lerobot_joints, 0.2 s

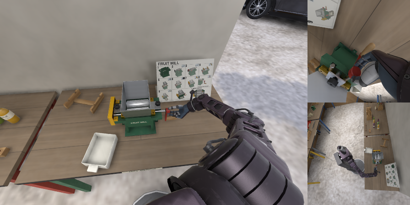R joints 6 58 -21 57 127 -61 76, 431 -389 147, 58 81 -2, 0 -3 -100, 24, tips 12 19 104, 20 56 105, 5 55 106, -8 36 47, -18 35 42. Torso joints 839. Base. Head -36 49. Camera 113 -49 757, 53 -38 -76, -58 -81 0
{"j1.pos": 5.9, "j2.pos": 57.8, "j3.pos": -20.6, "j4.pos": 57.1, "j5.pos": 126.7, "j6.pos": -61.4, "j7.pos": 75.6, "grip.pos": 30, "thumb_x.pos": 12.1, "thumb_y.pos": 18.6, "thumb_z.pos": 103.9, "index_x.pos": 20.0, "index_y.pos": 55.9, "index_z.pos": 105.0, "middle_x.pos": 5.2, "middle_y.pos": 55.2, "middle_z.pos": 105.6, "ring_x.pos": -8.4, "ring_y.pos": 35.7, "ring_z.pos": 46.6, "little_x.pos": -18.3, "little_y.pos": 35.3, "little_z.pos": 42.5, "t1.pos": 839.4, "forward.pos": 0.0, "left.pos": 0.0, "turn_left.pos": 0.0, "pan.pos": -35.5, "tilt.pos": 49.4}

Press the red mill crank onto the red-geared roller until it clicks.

{"j1.pos": 5.4, "j2.pos": 57.5, "j3.pos": -20.4, "j4.pos": 58.4, "j5.pos": 126.8, "j6.pos": -60.2, "j7.pos": 76.4, "grip.pos": 12, "thumb_x.pos": 14.3, "thumb_y.pos": 41.7, "thumb_z.pos": 96.8, "index_x.pos": 18.3, "index_y.pos": 43.9, "index_z.pos": 101.1, "middle_x.pos": 4.5, "middle_y.pos": 42.8, "middle_z.pos": 99.8, "ring_x.pos": -8.9, "ring_y.pos": 35.2, "ring_z.pos": 47.2, "little_x.pos": -17.8, "little_y.pos": 34.5, "little_z.pos": 43.1, "t1.pos": 839.5, "forward.pos": 0.0, "left.pos": 0.0, "turn_left.pos": 0.0, "pan.pos": -35.4, "tilt.pos": 49.4}
